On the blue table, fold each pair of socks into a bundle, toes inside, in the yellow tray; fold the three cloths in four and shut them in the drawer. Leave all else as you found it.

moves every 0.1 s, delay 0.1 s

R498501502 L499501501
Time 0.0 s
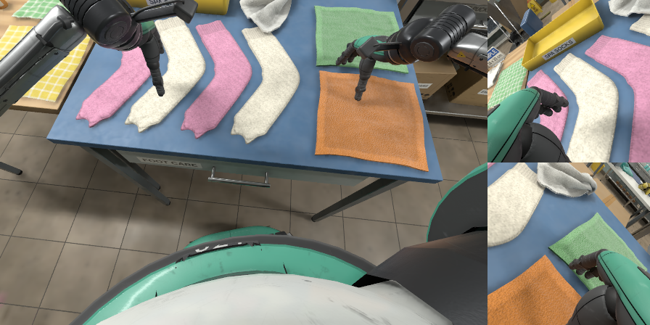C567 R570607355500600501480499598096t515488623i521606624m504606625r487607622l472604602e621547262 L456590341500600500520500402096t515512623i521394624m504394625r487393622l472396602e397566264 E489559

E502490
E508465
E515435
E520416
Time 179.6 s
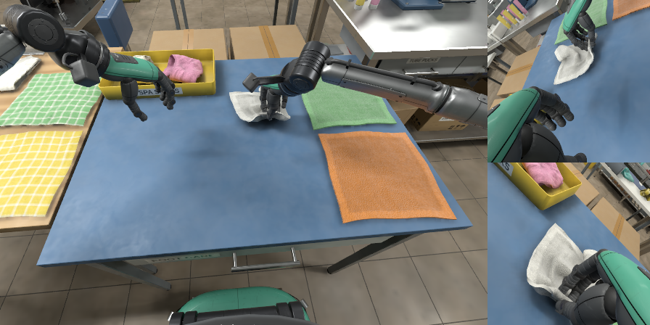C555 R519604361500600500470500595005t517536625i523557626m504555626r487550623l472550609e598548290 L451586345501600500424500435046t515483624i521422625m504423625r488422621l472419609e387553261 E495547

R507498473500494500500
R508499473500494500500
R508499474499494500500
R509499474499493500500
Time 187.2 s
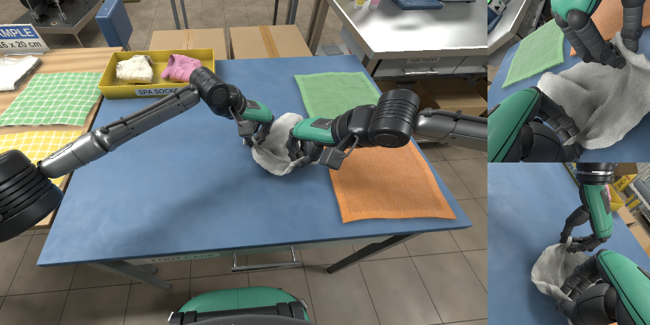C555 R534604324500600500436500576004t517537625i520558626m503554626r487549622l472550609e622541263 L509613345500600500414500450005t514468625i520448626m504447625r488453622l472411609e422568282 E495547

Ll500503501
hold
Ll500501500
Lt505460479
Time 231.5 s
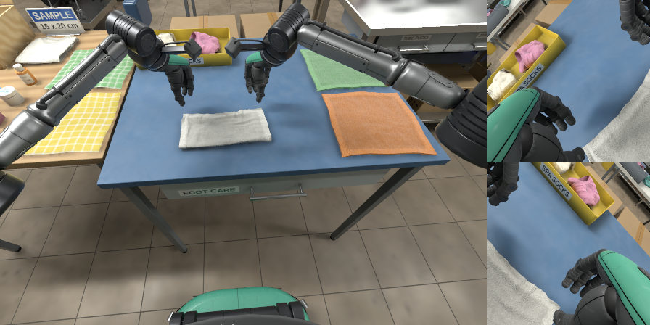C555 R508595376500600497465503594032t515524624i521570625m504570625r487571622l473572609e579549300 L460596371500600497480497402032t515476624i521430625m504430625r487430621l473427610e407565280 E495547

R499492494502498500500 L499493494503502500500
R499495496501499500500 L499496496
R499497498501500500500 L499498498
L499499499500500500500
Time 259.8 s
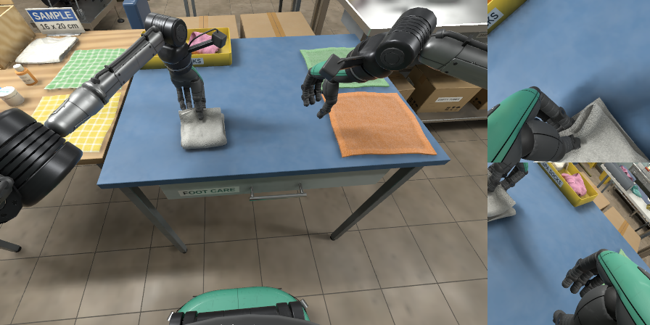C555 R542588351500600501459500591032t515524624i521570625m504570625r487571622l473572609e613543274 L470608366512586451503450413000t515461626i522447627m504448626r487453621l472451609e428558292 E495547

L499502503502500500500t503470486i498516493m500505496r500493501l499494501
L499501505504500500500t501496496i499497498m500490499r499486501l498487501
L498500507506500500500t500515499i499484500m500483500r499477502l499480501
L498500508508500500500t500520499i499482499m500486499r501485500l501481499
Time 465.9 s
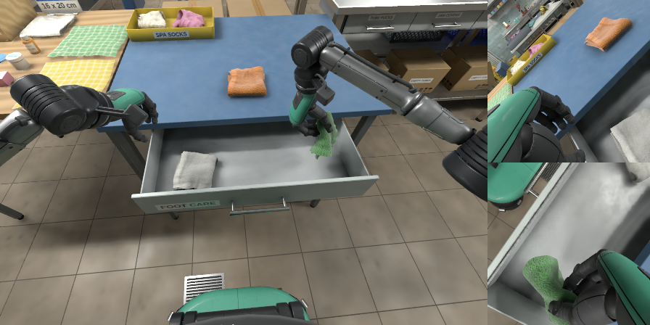C555 R552607351574567504433575496002t525532626i521552622m504546617r488565622l470578611e586560293 L444596339502599514485514402037t515479624i521428625m504427625r488427622l472425609e385569245 E495547

R504502501l502495499
R507503502l501496499
R510504503l501496499
R512506503
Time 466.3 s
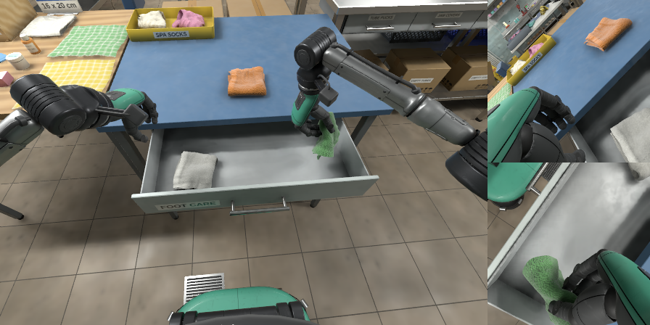C555 R555608351574567504434575496002t525532626i521552622m504546617r488565622l472571609e588560292 L444596339502599514485514402037t515479624i521428625m504427625r488427622l472425609e385569245 E495547

R513508503
R513509503
R511510503
R510512503
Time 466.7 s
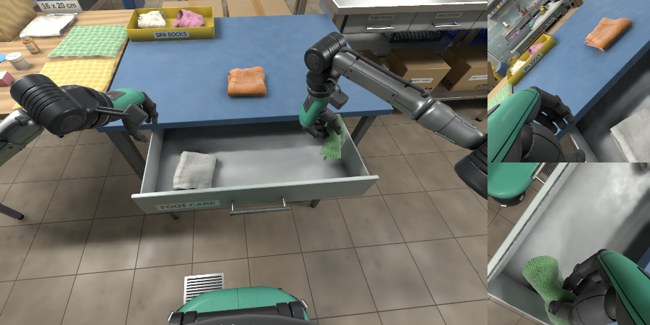C555 R560611352574567504433575496002t525532626i521552622m504546617r488565622l473570609e590561290 L444596339502599514485514402037t515479624i521428625m504427625r488427622l472425609e385569245 E495547

R509513503
R507514502
R505515502
R500515501e502501498
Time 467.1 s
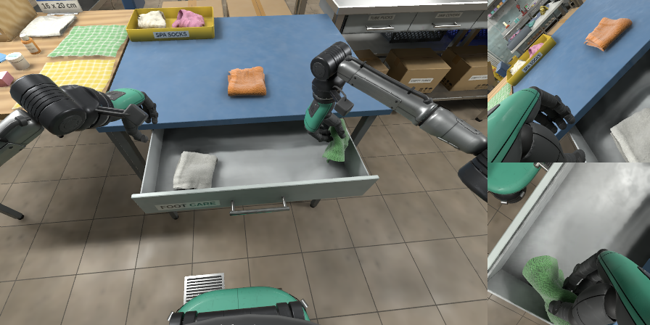C555 R564616353575567504434575496002t525532626i521552622m504546617r488565622l473570609e591562289 L444596339502599514485514402037t515479624i521428625m504427625r488427622l472425609e385569245 E495547

R495515501500500499500
R490513500500500498500
R487512500500500498500
R486510500500500498500
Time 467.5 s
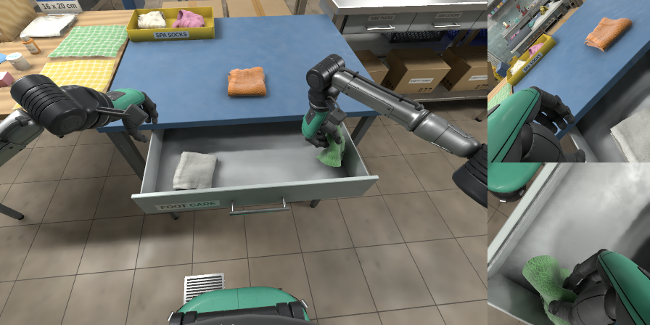C555 R562622353576565504435576496002t525532626i521552622m504546617r488565622l473570609e588564290 L444596339502599514485514402037t515479624i521428625m504427625r488427622l472425609e385569245 E495547

R486510499500500498500
R486510499500499497500
R486510500
R485510500500500498500
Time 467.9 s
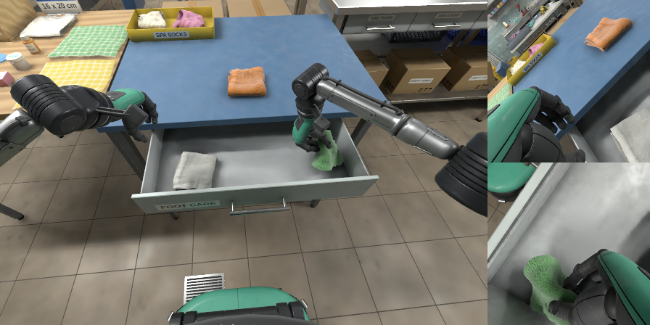C555 R557626352578563504438578496002t525532626i521552622m504546617r488565622l473570609e583566291 L444596339502599514485514402037t515479624i521428625m504427625r488427622l472425609e385569245 E495547

R486510500501500497500
R486510500
R486510499500500498500
R486510499500500498500
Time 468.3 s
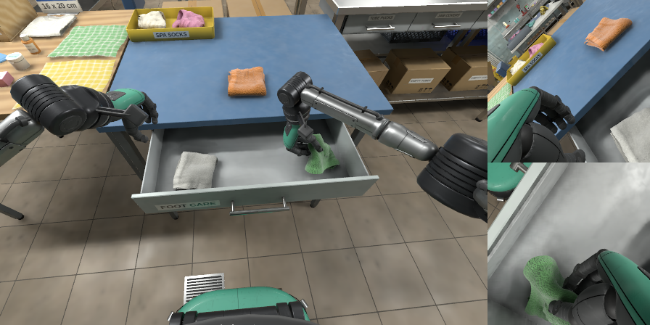C555 R551630352580560504440580497002t525532626i521552622m504546617r488565622l473570609e578568292 L444596339502599514485514402037t515479624i521428625m504427625r488427622l472425609e385569245 E495547

R486510500500500498500
R488509500500500498500
R489508500
R492506500500500499500
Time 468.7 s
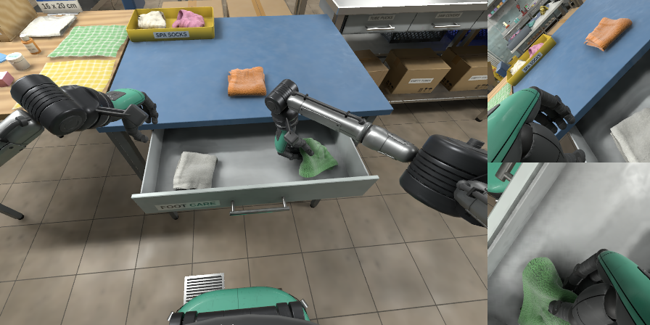C555 R546634351581558505442582497002t525532626i521552622m504546617r488565622l473570609e573569293 L445596339502599514485514402037t515479624i521428625m504427625r488427622l472425609e385569245 E495547

R495504501
R497503501
hold
hold
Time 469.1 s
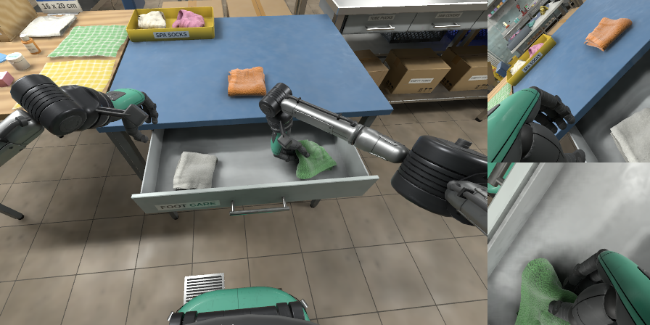C555 R544635351582557504443582497002t525532626i521552622m504546617r488565622l473570609e571570293 L445596339502599514485514402037t515479624i521428625m504427625r488427622l472425609e385569245 E495547

R499500501
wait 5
R497502501
R495503501500500499500
R493505501500500498500
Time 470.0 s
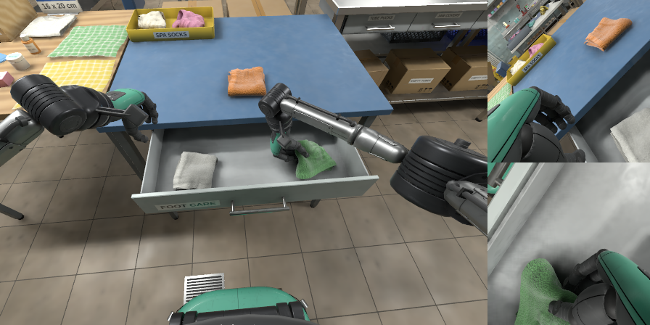C555 R543635351582557504443582497002t525532626i521552622m504546617r488565622l473570609e570570294 L444596339502599514485514402037t515479624i521428625m504427625r488427622l472425609e385569245 E495547

R492507501500500498500
R490508501500500498500
R491507501
R492505501
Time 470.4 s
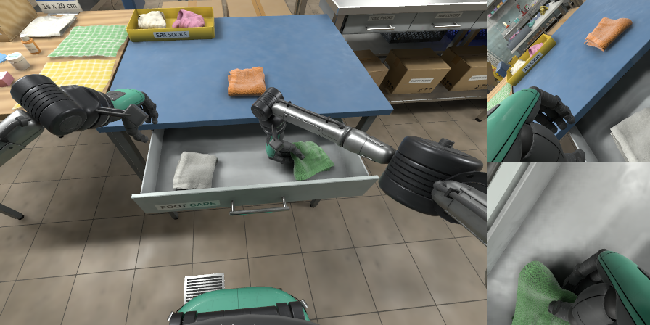C555 R540638351583555504445583497002t525532626i521552622m504546617r488565622l473570609e566571294 L444596339502599514485514402037t515479624i521428625m504427625r488427622l472425609e385569245 E495547

R495504501500500499500
hold
hold
hold
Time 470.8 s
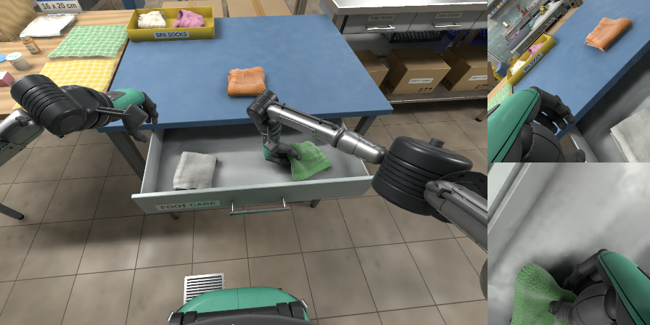C555 R539639351584554504446584497003t525532626i521552622m504546617r488565622l473570609e564571294 L444596339502599514485514402037t515479624i521428625m504427625r488427622l472425609e385569245 E495547

hold
Rt493489499i500508504m500514508
Rt492481500
Rt493477499m500513507
Rt496480498m500506502
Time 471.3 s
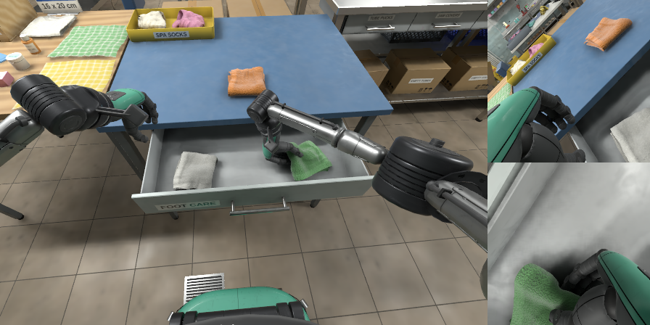C555 R539639351584554504446584497034t517511626i521560626m504560625r488565622l473570609e564571294 L444596339502599514485514402037t515479624i521428625m504427625r488427622l472425609e385569245 E495547

hold
Rt499494499
hold
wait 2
R497501501
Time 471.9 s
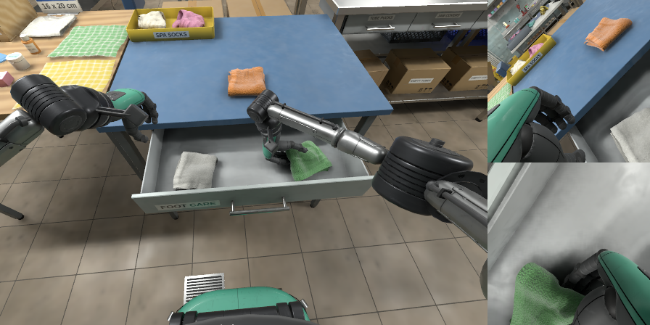C555 R539639351584554504446584497044t516503624i521560626m504562625r488565622l473570609e564571294 L444596339502599514485514402037t515479624i521428625m504427625r488427622l472425609e385569245 E495547

R494501500500500501500
R490500500
R488500500499500502500
R486500500499500504500
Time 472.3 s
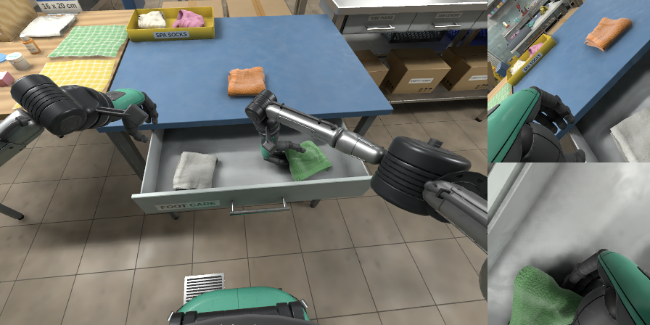C555 R536639351583556504444583497044t516503624i521560626m504562625r488565622l473570609e562571295 L444596339502599514485514402037t515479624i521428625m504427625r488427622l472425609e385569245 E495547

R485499500500500505500
R484497500500500505500
R485495500500500506500
R486493500499500507500
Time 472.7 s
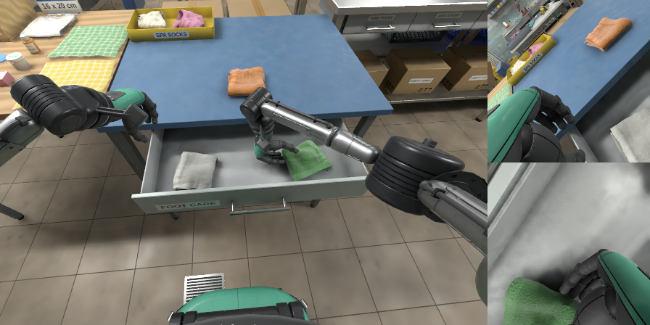C555 R530638351579561504439579497044t516503624i521560626m504562625r488565622l473570609e561571295 L444596339502599514485514402037t515479624i521428625m504427625r488427622l472425609e385569245 E495547

R488492499499500507500
R490490500499500507500
R492489500500500506500
R493487501500500505500
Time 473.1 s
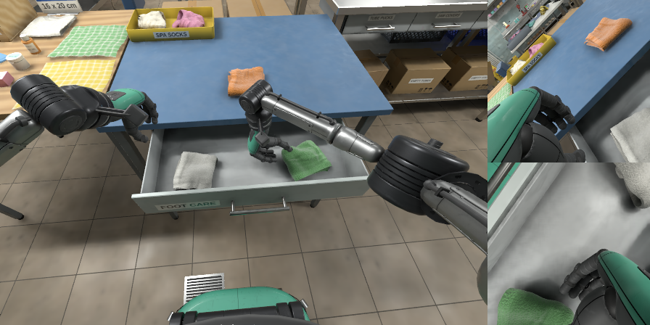C555 R526634350572569504431572496044t516503624i521560626m504562625r488565622l473570609e564571294 L445596339502599514485514402037t515479624i521428625m504427625r488427622l472425609e385569245 E495547

R494486500499500505500
R495485501499500505500e513495501
R496486501499500506500e514495501
R497486501500500506500e513497499
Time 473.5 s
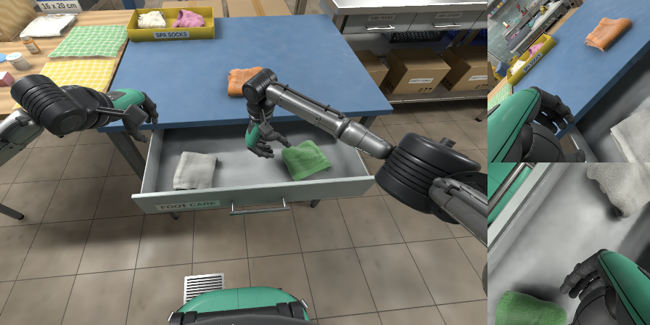C555 R523627350566575504425566496044t516503624i521560626m504562625r488565622l473570609e567569295 L445596339502599514485514402037t515479624i521428625m504427625r488427622l472425609e385569245 E495547

R497485501500500506500
R498487500499500505500
R499490501499500504500
R499493501500500503500 L499501501
